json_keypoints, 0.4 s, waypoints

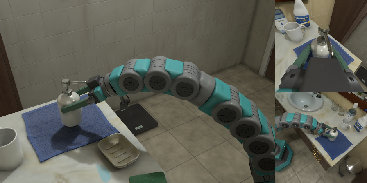R 771 48 912, 86 6 -50, 7 -100 0, 68. Camera 399 689 1457, 19 -79 -58, -97 -24 0
{"arm": {"points": [667.5, 40.4, 972.3, 767.9, 92.2, 912.4, 774.4, 4.2, 912.3]}}

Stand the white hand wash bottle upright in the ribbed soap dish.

{"arm": {"points": [579.6, 69.6, 979.5, 676.4, 126.0, 919.7, 688.6, 43.5, 919.8]}}
